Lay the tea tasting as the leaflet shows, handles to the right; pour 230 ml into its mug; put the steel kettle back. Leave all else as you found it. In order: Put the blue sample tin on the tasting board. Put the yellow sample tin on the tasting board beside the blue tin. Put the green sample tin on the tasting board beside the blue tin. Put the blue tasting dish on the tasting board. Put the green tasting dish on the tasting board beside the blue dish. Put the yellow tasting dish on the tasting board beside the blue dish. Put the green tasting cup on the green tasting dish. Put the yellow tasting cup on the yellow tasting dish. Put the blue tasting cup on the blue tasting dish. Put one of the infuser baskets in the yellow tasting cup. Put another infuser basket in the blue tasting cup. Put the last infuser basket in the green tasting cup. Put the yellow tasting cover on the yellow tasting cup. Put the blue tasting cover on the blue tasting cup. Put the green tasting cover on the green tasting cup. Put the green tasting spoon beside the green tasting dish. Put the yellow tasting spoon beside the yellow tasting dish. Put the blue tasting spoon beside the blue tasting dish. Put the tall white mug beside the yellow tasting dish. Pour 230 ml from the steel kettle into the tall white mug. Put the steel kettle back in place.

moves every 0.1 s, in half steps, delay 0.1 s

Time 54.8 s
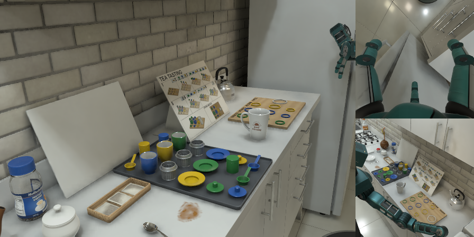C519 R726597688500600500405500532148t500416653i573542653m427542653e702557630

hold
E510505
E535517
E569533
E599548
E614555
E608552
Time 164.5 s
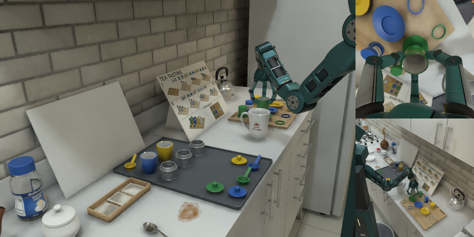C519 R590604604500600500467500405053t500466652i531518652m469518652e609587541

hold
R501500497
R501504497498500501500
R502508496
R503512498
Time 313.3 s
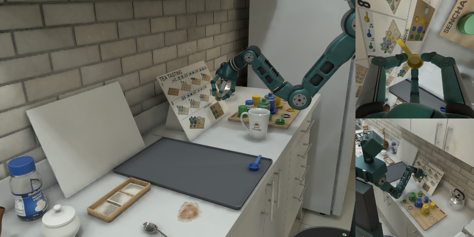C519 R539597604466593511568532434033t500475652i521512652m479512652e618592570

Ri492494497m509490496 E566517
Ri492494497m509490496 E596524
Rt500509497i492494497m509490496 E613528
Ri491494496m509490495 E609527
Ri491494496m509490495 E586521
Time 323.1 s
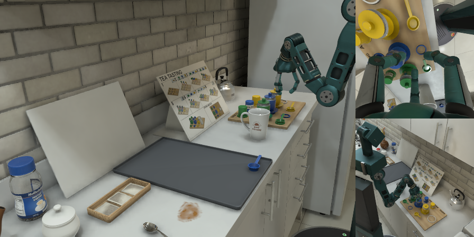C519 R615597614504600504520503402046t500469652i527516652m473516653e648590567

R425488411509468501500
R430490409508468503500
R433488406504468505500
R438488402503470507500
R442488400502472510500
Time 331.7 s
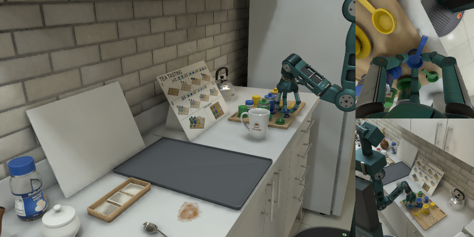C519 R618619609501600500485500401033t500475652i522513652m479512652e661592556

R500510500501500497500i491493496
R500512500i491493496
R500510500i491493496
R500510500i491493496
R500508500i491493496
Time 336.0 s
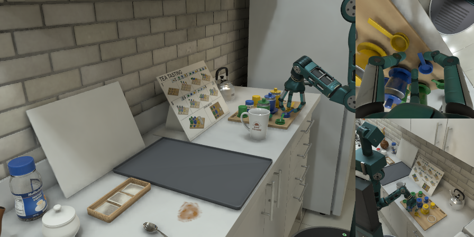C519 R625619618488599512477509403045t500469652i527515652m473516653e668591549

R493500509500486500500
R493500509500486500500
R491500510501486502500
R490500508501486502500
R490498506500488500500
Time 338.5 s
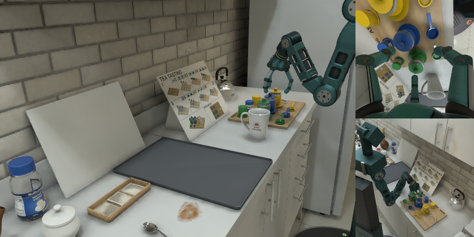C519 R602593611488599505516507402094t500445652i548528652m452528653e645589568

R435496416499468498500
R439500410499468498500
R446502405499470498500
R449502402499470498500
R455504400500470496500
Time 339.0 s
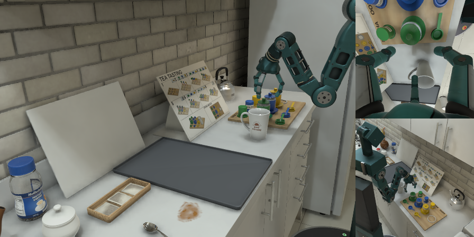C519 R586592589489599503542507410094t500445652i548528652m452528653e638588563

R459506400500470496500
R464506402499472496500
R469506409499474498500
R479508429499480498500
R488512451499486498500
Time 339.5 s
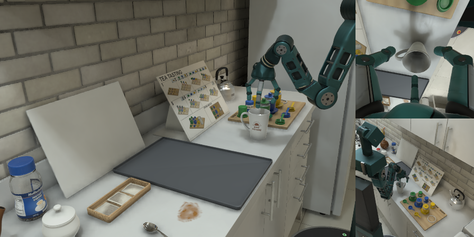C519 R576593564492600502563506423094t500445652i548528652m452528653e634587554

R493508477
R497504493
R500500500
hold
R500500500500498500500
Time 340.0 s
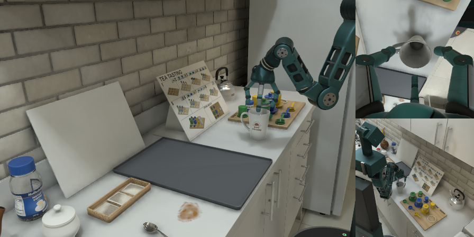C519 R575595560493600501567505426094t500445652i548528652m452528653e634587552

R500504500500494500500
R500512500500490500500
R501526502501490502500
R501538502501492502500
R500542500
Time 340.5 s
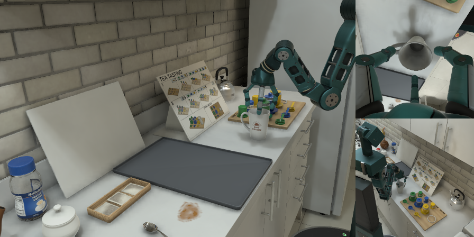C519 R575598560492600501571506430094t500445652i548528652m452528653e637588553

R500538500
R500532500
R500524500
R500514500
hold
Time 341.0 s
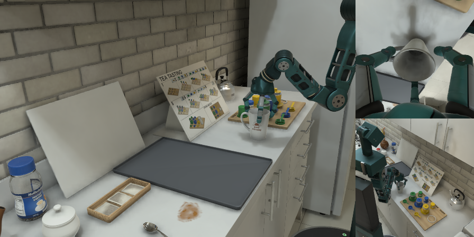C519 R575607560492600501572506431094t500445652i548528652m452528653e644590554

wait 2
Rt500505500i496497500m504498500
hold
Rt500505500i496497500m504498500
Rt500505500i496497500m504498500
Rt500505500i496497500m504498500
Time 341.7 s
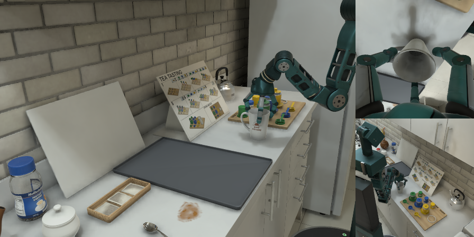C519 R575607560492600501572506431085t500449652i544525652m455526653e644590554

Rt500505500i496498500m504498500
Rt500499500i496498500m500500499
Rt500499500i496498500
Rt500507499i493496499m508495499
Rt500519496i480488494m522487495
Rt500528492i468481487m534480488
Rt500530491i465480485m536479486
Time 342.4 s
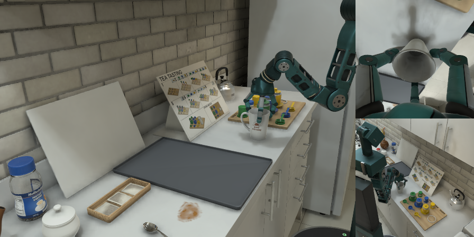C519 R575607560492600501572506431076t500454652i539522652m459524652e644590554

R500488500t500529492m535480487
R500468500
R495442510501502504500
R493418526503506507500
R494410550505512513500
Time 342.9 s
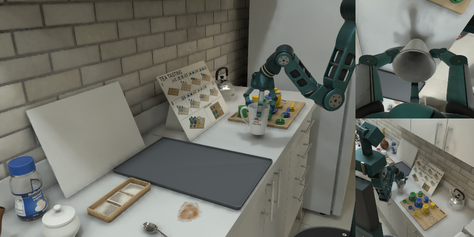C519 R574599561491600501571508430074t500454652i538522652m459523652e640589554

R498418572508520516500
R504430588510526515500
R512438596512530515500
R519446600513532510500
R526454599513534506500
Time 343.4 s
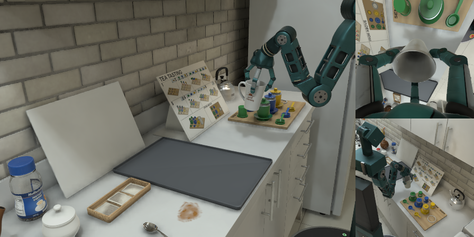C519 R575580582479597512553522418074t500455652i538522652m460523652e630586557

R530458600511536502500
R535460600511536502500
R543462599510538503500
R549464599510538503500m535481487
R554466595508538503500m535481487
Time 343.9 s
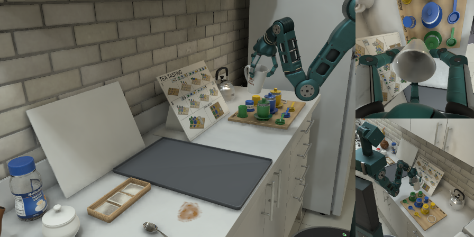C519 R584570608483595527524530408074t500455652i538522652m460523652e623582567

R558468593508540503500m536481487
R561472592505540502500m536481487
R564480593503542501500i465480486m536481487
R564490593499542503500m536481487
R564500593496542501500m536481487
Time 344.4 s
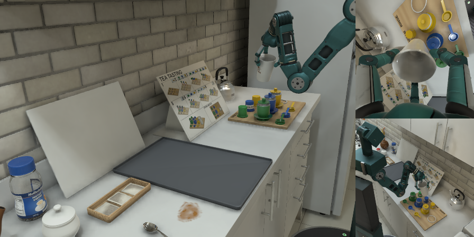C519 R600564632492594534490533406074t500455652i538522652m460523652e622578581

R566508592494542502500m536482487
R566518592491542504500m536482487
R563528589487542505500m536482487
R562540588485542506500m536482487
R556554579483540507500m536482487
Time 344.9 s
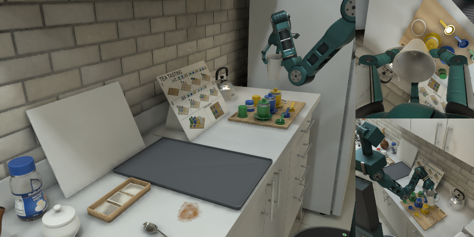C519 R617569655501597526455524414074t500455652i538522652m460523652e628574596

R551570566481538507500m536482487
R539586541481532507500m536482487
R527598513482524505500m536482487
R512592498488516502500m536482487
R504570494494508500500m536482486
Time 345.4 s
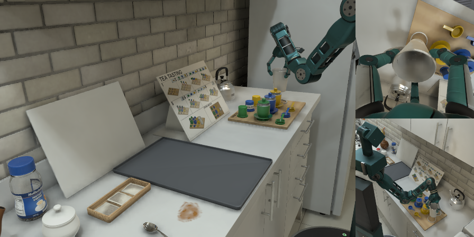C519 R628590666501600509432507427074t500454652i538522652m460523652e638575602

R500542496m536482486
R499518498m536482486
Rm536482487
R499498498m536483486
Ri465481486m536483486
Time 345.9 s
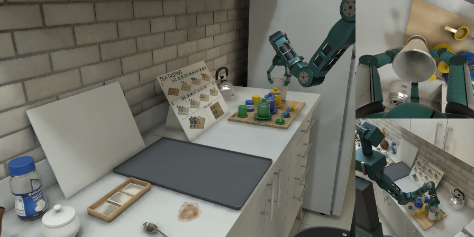C519 R629598666501600508430506429074t500454652i538522652m460523652e640577599

Rm536483486
R500498500500502500500m536483486
R500500500500504500500m536483486
R502500499500504500500m536483486
R502500499500504500500m536483486
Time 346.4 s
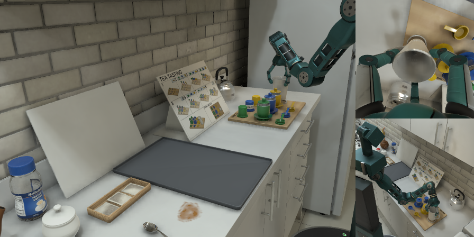C519 R629598666501600507429506430074t500454652i538522652m460523652e640577599

R502500499500504500500m537483486
R500500500500504500500m537483486
R500500500500504500500m537483486
R502502499500504500500m537483486
R502502499500504500500m537483486
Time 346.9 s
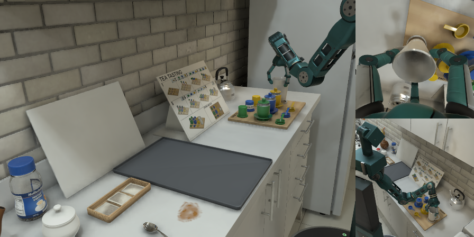C519 R629599666501600507427506432074t500454652i538522652m460523652e640577599

R501504497500504500500m537483486
R499506498m537484486
R499508498m537484486
R500508500m537484486
R500510500m537484486
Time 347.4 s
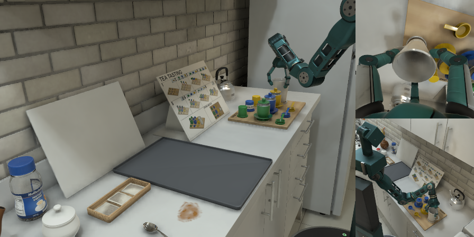C519 R629601666501600507425506434074t500454652i538522652m460523652e640578599

R500510500m537484486
R501508497i465481486m537484486
Rm537484486
Rm537484486
R500498500t500528492m537484486
